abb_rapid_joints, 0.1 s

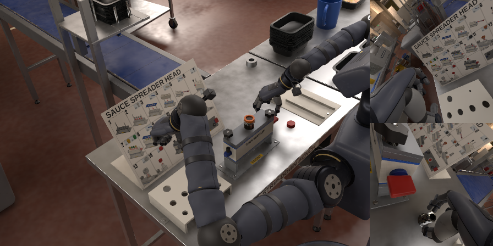R joints 118 54 -120 130 71 -47 48, 454 -134 41, 0 0 -100, 81 59 0, 38, tips 15 20 124, 24 73 126, 7 73 125, -10 40 66, -21 39 60. L joints 141 75 -106 113 90 -89 41, 461 364 248, 0 0 -100, -100 -9 0, 29, tips 16 -16 107, 16 -78 108, 6 -43 74, -10 -40 66, -22 -39 60. Torso joints 624. Base. Camera -195 908 1070, 55 -51 -66, -73 -68 -9
T_ROB_R: MoveAbsJ [118.2,54.3,-119.8,129.8,70.7,-46.6,48.1], vmax, fine, tool0;
T_ROB_R: g_MoveTo 37.9;
T_ROB_R: Set_thumb [15.3,20.5,124.4];
T_ROB_R: Set_index [24.1,73.4,125.8];
T_ROB_R: Set_middle [6.5,73.4,125.3];
T_ROB_R: Set_ring [-9.8,40.4,66.2];
T_ROB_R: Set_little [-21.5,39.3,59.6];
T_ROB_L: MoveAbsJ [141.0,75.4,-105.6,112.7,90.1,-88.6,40.8], vmax, fine, tool0;
T_ROB_L: g_MoveTo 29.3;
T_ROB_L: Set_thumb [16.0,-16.2,106.8];
T_ROB_L: Set_index [16.2,-77.6,107.6];
T_ROB_L: Set_middle [6.4,-43.3,74.0];
T_ROB_L: Set_ring [-9.9,-40.2,66.1];
T_ROB_L: Set_little [-21.6,-38.7,59.8];
Set_torso [623.8];
Set_base [0.0,0.0,0.0];

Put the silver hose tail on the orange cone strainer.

T_ROB_R: MoveAbsJ [117.9,54.4,-119.9,130.0,70.0,-46.5,48.5], vmax, fine, tool0;
T_ROB_R: g_MoveTo 38.3;
T_ROB_R: Set_thumb [15.4,20.2,124.5];
T_ROB_R: Set_index [24.1,73.6,125.8];
T_ROB_R: Set_middle [6.5,73.5,125.3];
T_ROB_R: Set_ring [-9.9,40.4,66.2];
T_ROB_R: Set_little [-20.9,39.6,59.3];
T_ROB_L: g_MoveTo 29.7;
T_ROB_L: Set_thumb [16.0,-15.7,106.8];
T_ROB_L: Set_index [16.3,-77.2,107.2];
T_ROB_L: Set_middle [5.7,-44.0,73.7];
T_ROB_L: Set_ring [-9.9,-40.2,66.2];
T_ROB_L: Set_little [-21.3,-38.6,59.3];
